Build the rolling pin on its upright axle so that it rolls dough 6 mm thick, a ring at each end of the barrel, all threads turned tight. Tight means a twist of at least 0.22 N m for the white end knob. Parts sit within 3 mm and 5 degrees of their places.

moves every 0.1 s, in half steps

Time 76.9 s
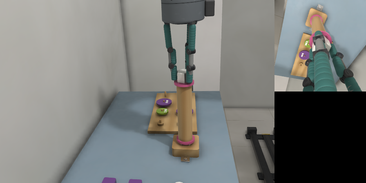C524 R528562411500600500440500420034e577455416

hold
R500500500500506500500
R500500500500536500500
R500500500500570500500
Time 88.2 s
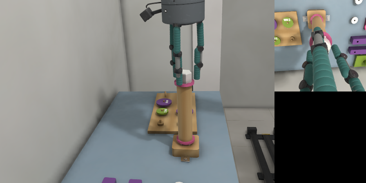C524 R529563411500600500550500413051e576454404

R500490500
R500476500
R500454500
R503432500
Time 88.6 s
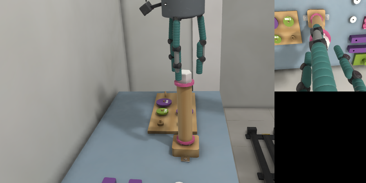C524 R528558411500600500550500413063e578452404

R517418500
R532414496
R546428495
R552448496
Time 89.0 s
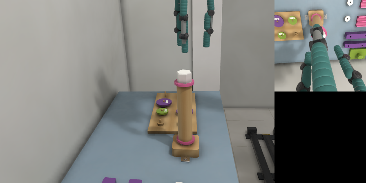C524 R534541410499600500550501413063e590446402

R543468498
R529482498
R514492499
hold
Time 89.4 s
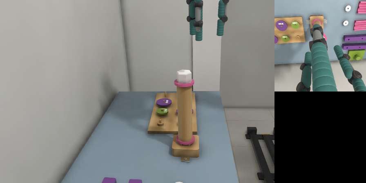C524 R541536410499600500550500413063e597443401

hold
hold
hold
hold
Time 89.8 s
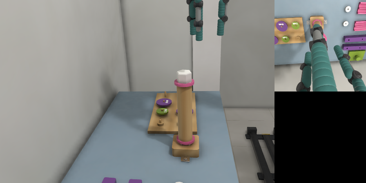C524 R541536410500600500550500413063e597443402

hold
hold
hold
hold
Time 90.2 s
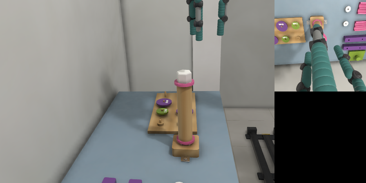C524 R541536410500600500550500413063e597443402

hold
hold
hold
hold
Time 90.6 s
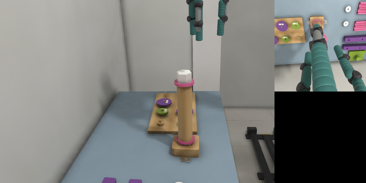C524 R541536410500600500550500413063e597443402

done
